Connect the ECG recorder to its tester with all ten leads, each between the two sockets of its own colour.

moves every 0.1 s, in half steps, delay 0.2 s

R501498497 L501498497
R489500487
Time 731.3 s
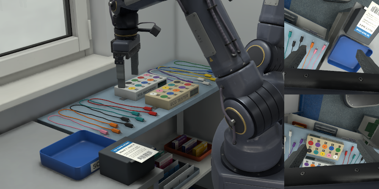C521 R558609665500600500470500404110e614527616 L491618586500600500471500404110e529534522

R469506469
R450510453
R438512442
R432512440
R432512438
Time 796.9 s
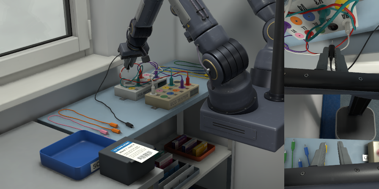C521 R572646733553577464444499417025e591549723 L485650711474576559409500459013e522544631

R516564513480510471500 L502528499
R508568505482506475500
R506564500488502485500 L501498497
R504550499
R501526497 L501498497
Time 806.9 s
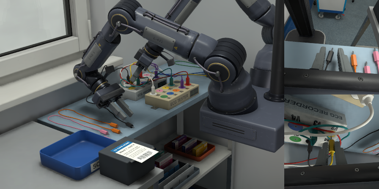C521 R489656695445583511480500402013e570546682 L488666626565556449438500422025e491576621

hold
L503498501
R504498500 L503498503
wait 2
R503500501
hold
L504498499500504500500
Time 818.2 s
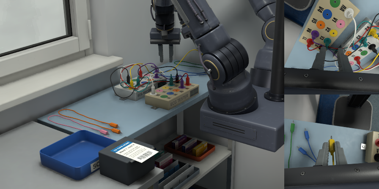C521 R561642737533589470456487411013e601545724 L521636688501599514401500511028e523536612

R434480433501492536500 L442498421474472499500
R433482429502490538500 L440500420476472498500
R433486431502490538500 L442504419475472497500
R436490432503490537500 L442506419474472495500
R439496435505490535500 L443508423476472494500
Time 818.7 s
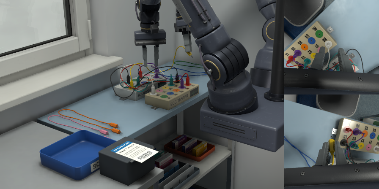C521 R544637720503596473469475408013e607539719 L505635667501600491401500484028e522536608

R442500438509490535500 L443510423476472494500
R451508444513492536500 L446514426476472492500
R459514447515494535500 L446516426475472490500
R466520455519496533500 L450520431476474488500
R474524465522500530500 L455524438478476487500
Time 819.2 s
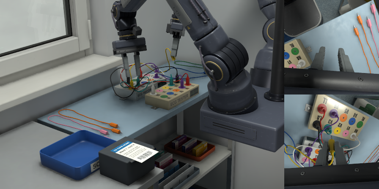C521 R529637703474594480486476404013e607536714 L489638646514594470409500458028e515540608

R486526473523504526500 L460526447479478489500
R492528479521506522500 L468528454479480489500e453548518
R497536482520508520500 L473536463477482485500
R499542485519508516500 L478544470478484483500
R500542494516506513500 L482554475476486481500
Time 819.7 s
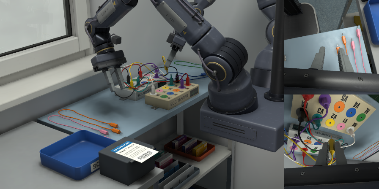C521 R523645695451587499488492401013e598531695 L478645631533584457420500440028e503552613

R500540500509504507500e437524417 L489566483476490481500
R501536502e451526456 L495570493481494484500
R503520501e475514486 L499560496490498491500
Re494504500 L502540499497500499500
L504520500
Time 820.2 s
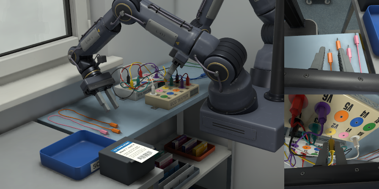C521 R523656694445583508485500401013e584535676 L474662627551567446427501432028e492573622

hold
L502498499
hold
hold
hold
L503498503
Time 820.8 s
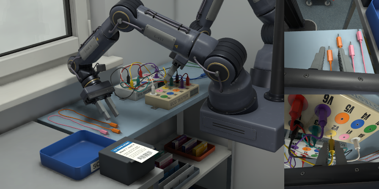C521 R523656694445583508485500401013e584535676 L474666627551567445427500432028e492575623

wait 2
L502498499
hold
R503500501
R503502501503500501500 L502506499500498500500
R501506502 L503518501
R500508500 L503524501
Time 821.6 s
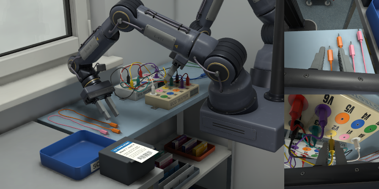C521 R523656694445583508485500401013e584535676 L474666627551567446427500432028e492575623

R500508500 L503524501
R502510499 L502520499
R503512501 L502512499
R504514500 L502506499
R504518500501500497500 L501502502501500502472
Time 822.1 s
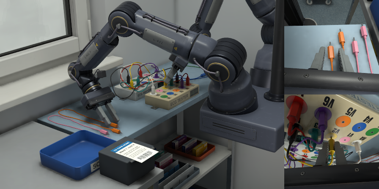C521 R523659694445583509485501401013e580538673 L474673627551567446427500431028e490580624

R504522500500500496500
R506526500500500494500 L503498501
R506528500
R506524500
R506524500
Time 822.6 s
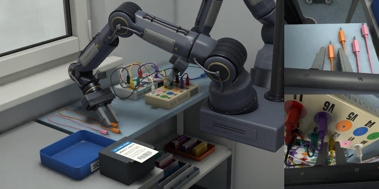C521 R523662694445583509485501401013e577540672 L474673627551567446427500431014e490580624

R506522500500500494512
R504514500499500496500
R504506500499500498500
R503504501
hold
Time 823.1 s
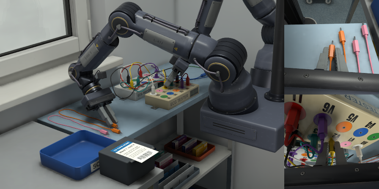C521 R523662694444582509485500401013e577540672 L474673627551567446427500431013e490580624

hold
hold
hold
hold
R511468500500500496500 L502466499503500503500
R519440499498498490500 L503434501509500507500
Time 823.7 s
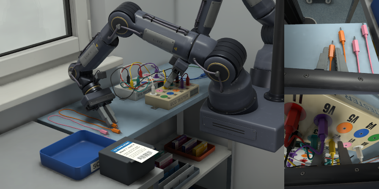C521 R523663694445583509485501401025e576540672 L474673627551567446427500431013e490580624

R528430500496498478500 L507416508518500514500
R529434508494498468500 L510418515525502521500
R534442521495496465500 L513428529527504522500
R542450531497492463500 L518436542529506521500
R551462538496490461500 L523444555530508518500
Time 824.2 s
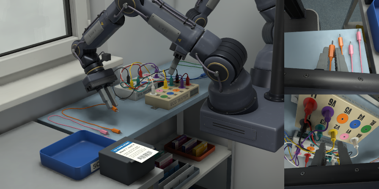C521 R529646696464593506487501401025e600531696 L476654631539582459426501433013e500557614

R556474545494490462500 L527452567532510518500
R564482555497490463500 L531460582532512516500
R569490564498490462500 L535464592531514514500
R574496572498490462500 L536470600533516513500
R578500575499488464500 L537476604533516513500
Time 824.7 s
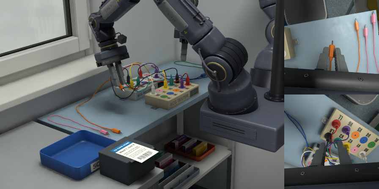C521 R543640708494600501495501400025e607532705 L482643648523595479420507441013e509545609

R581504578501488463500 L540480605532514511500
R580508581503488463500 L539482607531514509500
R577512578503488463500 L538488605530516510500
R573514575503488463500 L539492607530516512500
R569518570503488463500 L540494605532516511500
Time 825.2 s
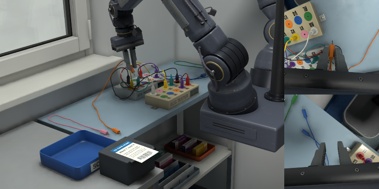C521 R565641731531595503508500400025e605536712 L492637679510599508410513457013e515541611

R563522564505490464500 L538496601534516511500
R552528553508490465500 L535502594532516511500
R545532545507490463500 L533508586533514513500
R536540538507492463500 L528516575534512515500
R528546528507494463500 L525524561534508517500
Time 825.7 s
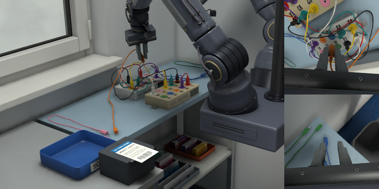C521 R581648748561579511518500402025e593544718 L502637706503593536404512475013e516543619

R516550515508496465500 L520530546534504517500
R509554507508496469500 L518540532532500518500
R505556502505498479500 L513550518528496517500
R503548501 L510554509523496515500
R502528499 L505552502514496510500
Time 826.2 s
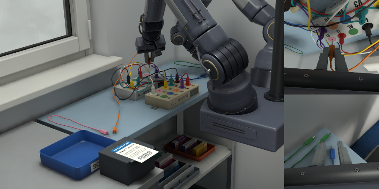C521 R585662752581556517521500402025e574563722 L508647718490579561402503480013e522543629

L502546499
R501498497500500500500 L499526498501500502500
R499498498
L501500497
R501498497
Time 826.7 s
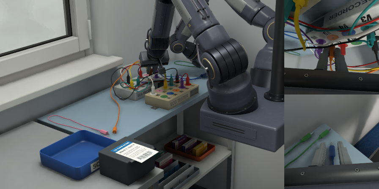C521 R585666752581556517521500402025e573566723 L508657719486574566402500479013e527546640

R501500497
R501508497502498499500 L501500497501500497500
R500518500 L500504496500498496500
R500522500 L499506496
R502524499 L501510497
R501520497 L502510499
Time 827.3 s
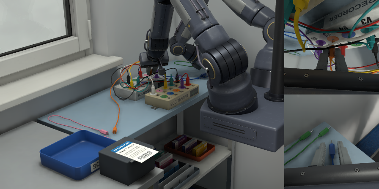C521 R585669752581555518522500402025e571568723 L508658718487574565402502478013e525547639

R501514497 L501512497
L501514497
R502500499501500502475 L503520497497502499500
L502524495495500498500
L502528495495500498500
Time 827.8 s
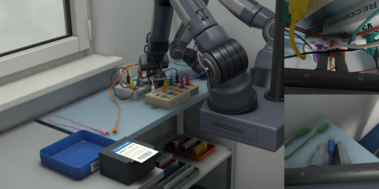C521 R585673752581556518522501402025e570571724 L508661718487574566402502479013e525549641

L502528495
R499500498 L502530495
hold
L502522495493500498511
L503512497496500500500
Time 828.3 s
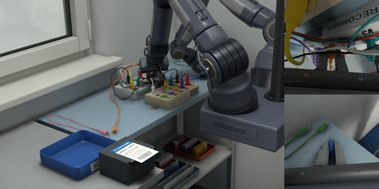C521 R585673752581556519522501402013e570571724 L508663718487574566402502479013e524551643

L503502497497500499500
L503500497
hold
hold
L502496499
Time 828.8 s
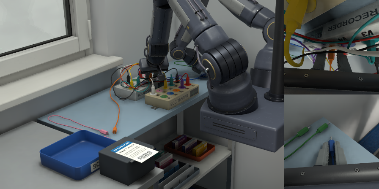C521 R585673752581556518522501402013e570571724 L508663718487574566402502479025e524551643

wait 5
L499500498
hold
L501500497
hold
hold
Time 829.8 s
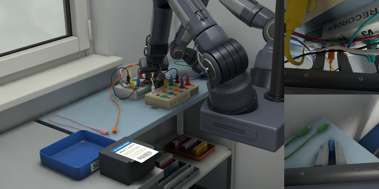C521 R585673752581556518522501402013e570571724 L508663718488575565402502479025e524550642

R500470500498500505500 L503468490497500499500
R499438498498500511500 L504436481491500499500
R496418495495502521500 L502420471480500497500
R490420491494504530500 L499426464469502492500
R479428489494506534500 L492434456463502493500
R466436485493506533500 L488444447463504493500
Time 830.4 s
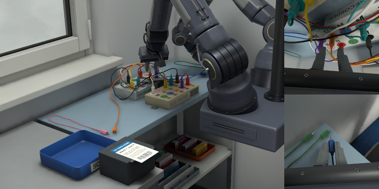C521 R584660752574566516521500402013e578559722 L508650714489581557402502479025e525543633

R454444479494508534500 L485454433462504491500
R443452473494510534500 L478466420462506491500
R429458465494512534500 L472474408461506493500
R421466461496512534500 L469484401462506495500
R413472458498514533500 L466492393462506495500
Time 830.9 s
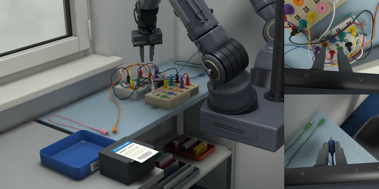C521 R569643745547588506512500401013e598541717 L503637694498597522402502482025e521538615

R408476454498514533500 L462496388464506495500
R404480451498512533500 L461500386464508495500
R400482450500512534500 L461504384464508496500
R402486451499512532500 L461508386465506498500
R402490451501514532500 L461510386465508498500
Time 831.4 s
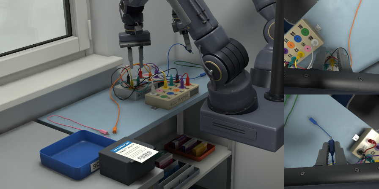C521 R547637734521598501501500400013e599539714 L494636667503600492401502488025e520538610

R404494449502514533500 L462514388463508497500e481512494
R405498448503512535500 L463518390463508497500
R414504453503510535500 L465524402463508499500
R420508458503510537500 L468528410461506500500
R433516463505510536500 L472532421460506500500
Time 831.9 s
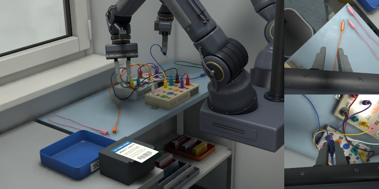C521 R518636720487599502488500401013e593539709 L482640635503590457400501495025e515540608

R446522469507510536500 L477536434460506500500
R461532476507508536500 L484544453462506502500
R473540480506506534500 L489552466462504502500
R484550485506504532500 L493560477462504502500
R492556490505500526500 L496562489468502501500
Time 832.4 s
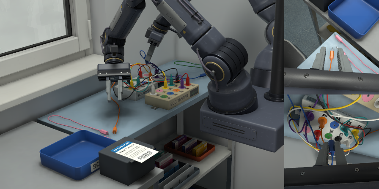C521 R504644712456589509480500402013e588539702 L476652619501568427400501499025e507552621

R500554496503500514500 L500560494481502501500
R502546499 L501552497
R502524499501500502500 L504528499
R502508499 L504508500500500500500
L503498501
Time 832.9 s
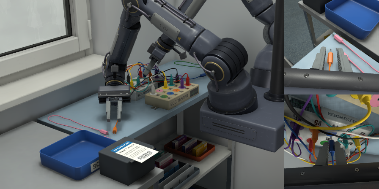C521 R502657711446583511479500402013e578543695 L476666617500556417400500501025e501566632

hold
L502500499
R500500500498500501500 L503508501
R500504500 L501518504501498502500
R500508500498498501500 L501524504
R501508497 L502524499
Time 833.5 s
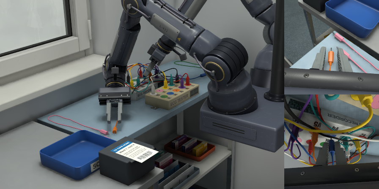C521 R502657711445583511479499402013e577543696 L476667617500556417400500501025e501568633

R502510499 L502520499
R503510501 L500514500
R502506499
L502500499
R502504499
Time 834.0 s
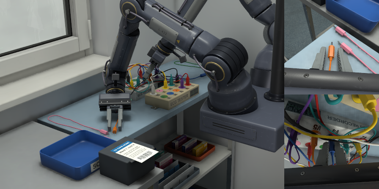C521 R502659711445583510480499402013e576544697 L476673618500556417400500500025e499572635

hold
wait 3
L503498501
hold
hold
hold
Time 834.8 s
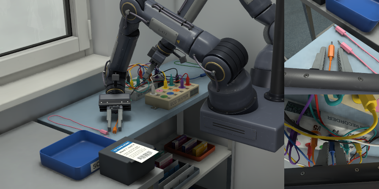C521 R502659711445583510480499402013e576545696 L476673618500556417400500500025e499572635

R504512499 L502498499500500500475
R504520500499500498500
R504524500499500496500
R506530500 L500500500
R506532498500502494500
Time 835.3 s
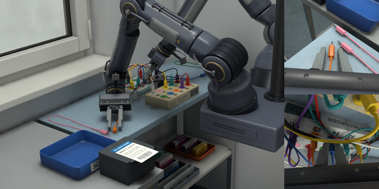C521 R502661711445583510480498402013e575546697 L476673618500556417400500500014e499572635

R506526498
R506526500
R506524500498500494512
R504514500499500496500
R504504500499500498500
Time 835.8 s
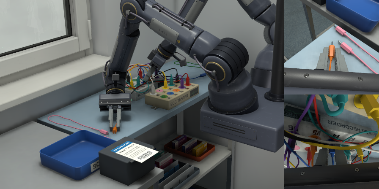C521 R502662711444582510480499402013e573547696 L476673618500556417400500500013e499572635

R504502499
R502500499
hold
hold
hold
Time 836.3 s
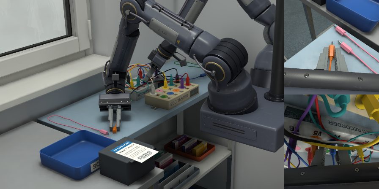C521 R502663711445583510480498402025e574546696 L476673618500556417400500500013e499572635

hold
R507470497500500496500 L502468499507500502500
R516440496498498490500 L503436501513500501500
R523424500497496480500 L508416505523500500500
R528430506495494470500 L514416510532500501500
R532438511494490466500 L520420520539500500500
R538452516494484466500 L529432532538502498500
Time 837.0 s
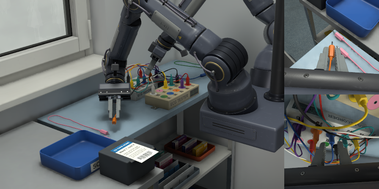C521 R506651711455589508481499402025e587540705 L476659619500567425400500500013e506554623

R545462522495482465500 L539442545538502498500
R548470525496480467500 L549452556536500499500
R552480530499478468500 L558458568537500501500
R556486534499478470500 L566464578539502500500
R559490537502476471500 L570472583538502498500
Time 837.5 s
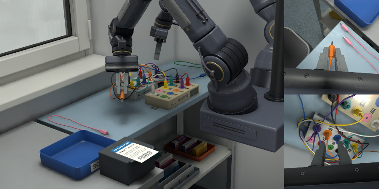C521 R516639717484599499497499400025e593541713 L486643631499588453400499501013e518538606

R563494542504476471500 L574476588537502497500
R563498542504476471500 L574482588535502497500
R566502544506476470500 L576486589536500499500
R564504544506474472500 L577490591536500499500
R564506544509474473500 L576494589538502498500
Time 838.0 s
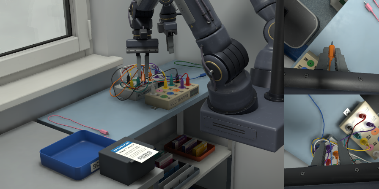C521 R532638728511599501519499402025e594542716 L505636654499599486400499503013e526533601

R561508543510476475500 L570500583537502497500
R561510543512476474500 L565506576538502498500
R559512542512476474500 L556514564540502498500
R555514539513476474500 L548522553540502498500
R552518536515476473500 L539532541540502498500
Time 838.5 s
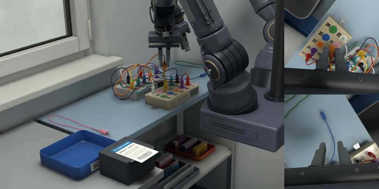C521 R549640740533593515541500409025e594543717 L524636676500598520400499504013e529531602

R549522533518476474500 L530542529538500498500
R543528529518478474500 L518554514533500498500
R538532526520480473500 L513560506529502498500
R529538521521484475500 L506556500517500500500
R523546515522486474500 L504550499
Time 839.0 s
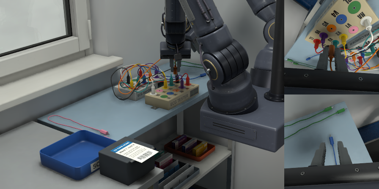C521 R561646749548581534558500419025e589545716 L532646685502587549400500504013e529532609

R516554509522490474500 L502528499
R508560503521492477500 L499510498500500500500
R504556500514496486500
R504548499
R502528499502500499500
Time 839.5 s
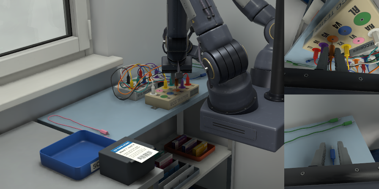C521 R566659753560559555568500426025e572558714 L533656685502583556400500505013e531535622

hold
hold
hold
hold
hold
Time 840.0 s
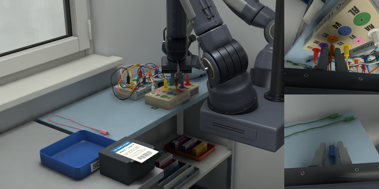C521 R566666753561556557568500427025e567564714 L533656685503583556400500505013e531535622

R502510499 L500502500502500499500
R501520502 L499504498501500497500
R501524502 L499508498
R500524500 L502510499
R501520497 L504510499
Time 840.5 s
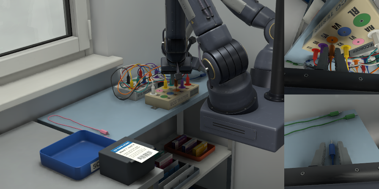C521 R566669753561556556568500427025e565567714 L532657685504583556400501505013e529536623

R501514497 L501510497
L501514497
R502500499498500501475 L500516496498500501500
L500518496496500500500
L502522495
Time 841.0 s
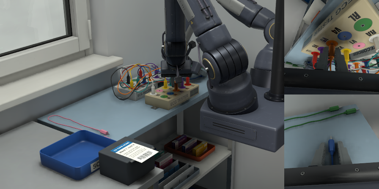C521 R566673753561556556568500427025e564569715 L532660685504582556400501505013e529538626

R500500500 L502522495
L502522495
hold
R500500500 L500518496494500500512
L501510497
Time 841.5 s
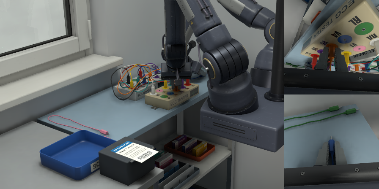C521 R566673753561556556568499427013e564569715 L532662685504582557400501505013e528539629

L502502499498500501500
hold
hold
hold
hold
